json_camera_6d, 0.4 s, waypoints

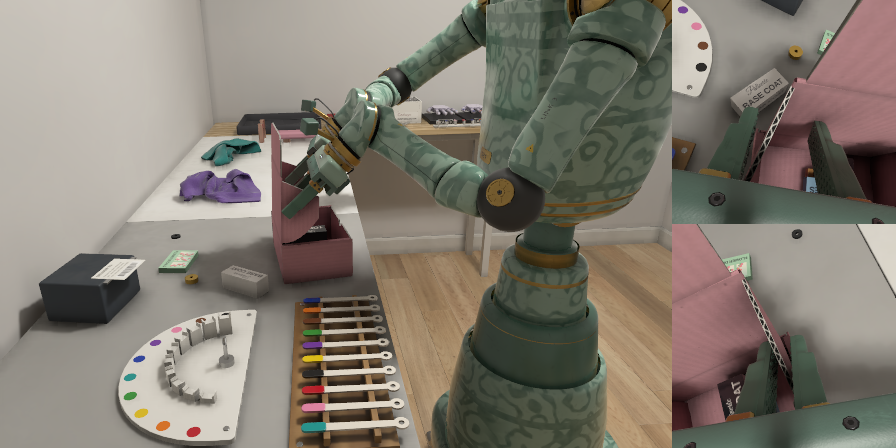R -94 -99 1100, -71 65 27, 2 -36 93, 13. L -86 -34 941, -71 67 19, -13 -39 91, 43. Base. Camera 468, -2 -93 -37
{"right": {"position": [-0.094, -0.099, 1.100], "rotation": [-0.704, -0.667, -0.245, 0.020, -0.363, 0.931], "gripper": 0.013}, "left": {"position": [-0.086, -0.034, 0.941], "rotation": [-0.690, -0.626, -0.364, -0.126, -0.391, 0.911], "gripper": 0.043}, "base": [0.000, 0.000, 0.000]}

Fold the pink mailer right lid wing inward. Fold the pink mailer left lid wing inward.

{"right": {"position": [-0.081, -0.094, 1.102], "rotation": [-0.534, -0.816, -0.221, 0.119, -0.331, 0.936], "gripper": 0.007}, "left": {"position": [-0.072, -0.028, 0.946], "rotation": [-0.510, -0.722, -0.467, -0.221, -0.415, 0.883], "gripper": 0.033}, "base": [0.000, 0.000, 0.000]}
